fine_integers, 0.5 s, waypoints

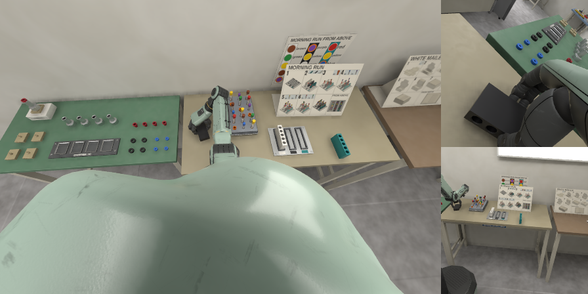R 501 354 23, 0 0 -100, -69 72 0, 50, tips 20 22 148, 31 91 150, 8 91 150, -14 49 73. Base. Camera 86 27 853, 39 19 -90, 44 -90 0
50105,35366,2348,-11649,29152,3,4959,1970,2215,14819,3087,9085,15005,776,9083,14999,-1355,4863,7336,0,0,0

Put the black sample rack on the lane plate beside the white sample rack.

50125,35380,4145,-11661,29228,2,3468,2154,4828,14230,2963,7510,14707,717,7520,14580,-1359,5043,6883,0,0,-7
